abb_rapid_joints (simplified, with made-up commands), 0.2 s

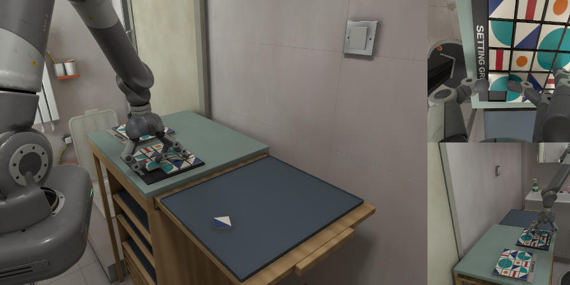R joints -54 21 3 125 -14 37 31, 312 359 877, 5 2 -100, 94 34 5, 32, tips 0 -30 158, 30 113 166, 0 25 160, -30 113 166. Torso joints 725. Base. Camera 285 -550 1341, 23 88 -41, 96 -27 -3
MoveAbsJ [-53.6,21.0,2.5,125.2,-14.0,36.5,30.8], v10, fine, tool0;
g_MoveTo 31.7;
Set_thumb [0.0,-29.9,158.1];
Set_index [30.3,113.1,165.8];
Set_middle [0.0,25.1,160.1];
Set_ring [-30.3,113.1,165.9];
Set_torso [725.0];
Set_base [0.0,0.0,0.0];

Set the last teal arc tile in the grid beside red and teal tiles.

MoveAbsJ [-53.6,21.7,2.5,125.3,-13.9,35.5,31.2], v40, fine, tool0;
g_MoveTo 16.9;
Set_thumb [0.0,-27.6,157.3];
Set_index [30.3,113.0,165.9];
Set_middle [0.0,21.6,159.4];
Set_ring [-30.3,112.8,166.1];
Set_base [0.1,0.0,0.0];
